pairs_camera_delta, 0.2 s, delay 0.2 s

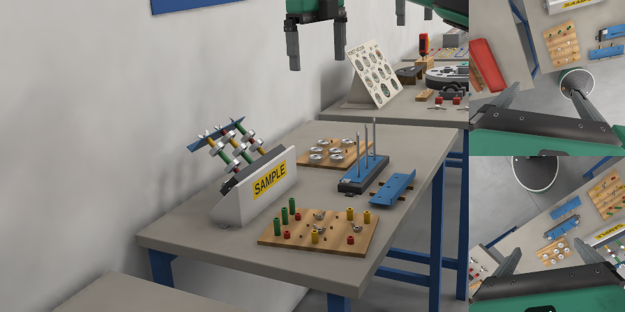R 498 -380 1399, 10 94 32, -81 26 -52, 110. L 163 -189 988, 10 94 32, 81 -27 52, 110. Base. Camera 611, -10 -94 -32

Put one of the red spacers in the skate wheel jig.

R: position x=-2 y=+0 z=+0 rotation rx=+0.1 ry=+0.0 rz=+0.0 | L: position x=-2 y=+1 z=+0 rotation rx=+0.1 ry=+0.0 rz=+0.0 | base forward=+5 left=+41 turn_left=+7.5
